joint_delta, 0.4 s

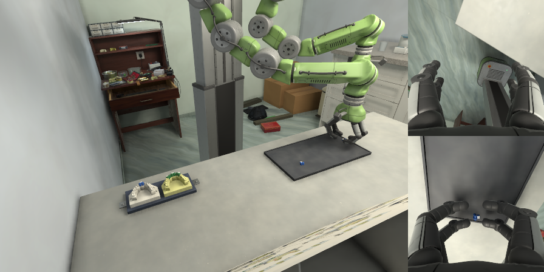R joints -32 27 18 47 143 112 -3, 525 83 21, -1 0 -100, -100 2 1, 21, tips 18 -19 130, 18 19 131, -18 18 131, -18 -18 130. L joints 30 -26 70 68 57 -144 131, 399 381 121, 0 0 -100, 23 -97 0, 126, tips 18 74 147, 18 -74 147, -18 -74 147, -18 74 147. Torso joints 820. Base. Camera 843 -742 504, -73 47 -50, 57 81 -7

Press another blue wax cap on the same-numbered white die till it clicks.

R500513475486520461520501t500500500i500500500m500500500r500500500 B500500500
